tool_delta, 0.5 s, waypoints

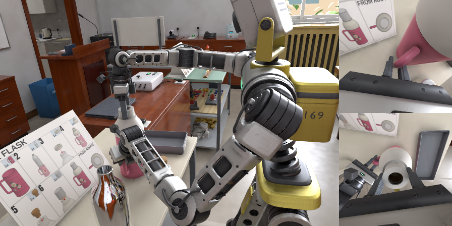R -190 384 912, 0 100 0, 0 0 100, 59. L -209 550 819, -32 79 52, 85 0 53, 14. Base. Camera 1441, -2 40 92, 100 6 0

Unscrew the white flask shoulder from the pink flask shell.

R500500500500501374490 L500500500500500500487 B500500500
